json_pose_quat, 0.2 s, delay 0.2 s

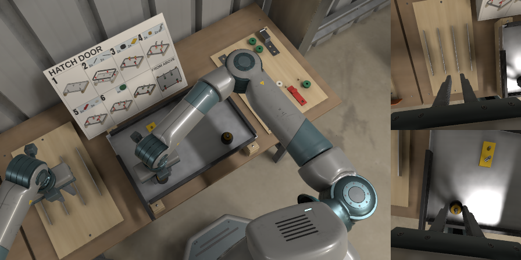R 434 99 66, 0 0 -100, 0 -100 0, 39. L 518 371 136, 0 0 -100, 0 -100 0, 26. Base. Camera 139 155 1169, 31 -20 -93, -53 -85 0
{"right": {"position": [0.434, 0.099, 0.066], "rotation": [0.000, 1.000, 0.002, 0.002], "gripper": 0.039}, "left": {"position": [0.518, 0.371, 0.136], "rotation": [0.001, 1.000, 0.001, 0.001], "gripper": 0.026}, "base": [0.000, 0.000, 0.000]}

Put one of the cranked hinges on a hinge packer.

{"right": {"position": [0.441, 0.089, 0.105], "rotation": [-0.001, 1.000, 0.002, 0.002]}}
